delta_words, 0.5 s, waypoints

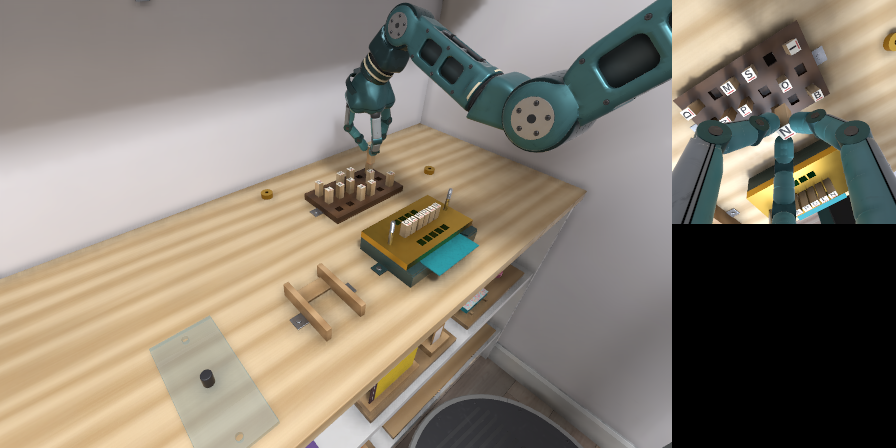R 85 333 689, 11 99 11, 94 -7 -34, 13, tips 0 -14 152, 13 7 152, -14 8 152. Base. Camera 1261, 2 63 78, 100 -2 0

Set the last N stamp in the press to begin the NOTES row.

R right 52 near 146 tipaway 0 close 13t500505497i494497498m508495496 B500500500
